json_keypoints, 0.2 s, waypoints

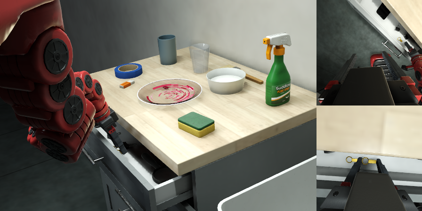R 625 -75 40, 22 -23 -95, -71 -71 1, 45. L 683 203 266, 0 0 -100, 0 -100 0, 80. Camera -449 -575 730, 86 28 -43, 27 -96 -10
{"right": {"points": [598.0, -47.1, 153.1, 647.8, -52.0, 39.3, 601.9, -98.1, 39.8]}, "left": {"points": [683.1, 202.9, 386.3, 683.0, 152.7, 266.4, 682.9, 252.7, 266.3]}}

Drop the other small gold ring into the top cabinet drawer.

{"right": {"points": [598.1, -47.3, 152.9, 651.5, -48.6, 39.1, 598.6, -101.8, 39.6]}, "left": {"points": [683.0, 202.8, 386.3, 682.9, 152.6, 266.3, 682.9, 252.6, 266.2]}}
